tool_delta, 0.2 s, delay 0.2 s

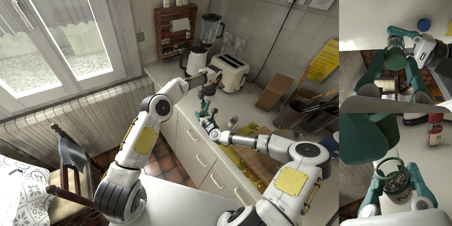R 186 623 534, -24 21 95, 97 0 25, 38. L 189 544 524, 0 100 0, 21 0 -98, 33. Camera 693, 0 76 65, 100 0 0

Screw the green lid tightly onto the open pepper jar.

R500499500500500500491 L499500504500500500467
